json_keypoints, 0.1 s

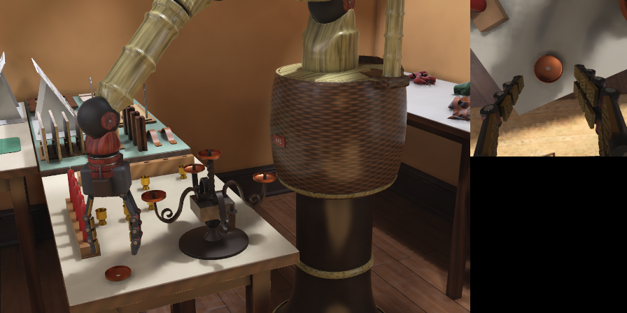R 748 235 839, -1 0 -100, -89 46 1, 75. Base. Camera 958 1289 1378, -41 -86 -32, -90 44 -3
{"arm": {"points": [749.1, 235.6, 958.6, 789.8, 213.2, 838.1, 705.4, 257.2, 839.0]}, "base": [0.0, 0.0, 0.000]}

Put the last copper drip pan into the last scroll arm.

{"arm": {"points": [748.7, 234.7, 934.4, 790.8, 212.9, 814.3, 706.3, 256.8, 814.5]}}
